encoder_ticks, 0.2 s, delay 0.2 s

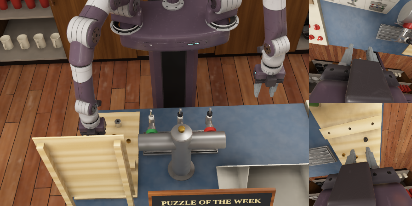R joints 21 50 38 79 1 13 -22, 407 -323 120, -1 1 -100, 0 -100 -1, 33. L joints 23 17 26 114 0 24 -24, 352 315 318, -1 0 -100, -1 -100 0, 44. Torso joints 838. Base. Camera 1235 -33 1326, -64 -4 -76, 0 100 -5
2291,2622,2480,2949,2060,2197,1793,33,2313,2239,2341,3347,2043,2315,1780,44,838,0,0,2048

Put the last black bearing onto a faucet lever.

2329,2781,2463,2825,2040,2173,1776,33,2313,2239,2341,3347,2042,2315,1781,44,838,0,0,2048
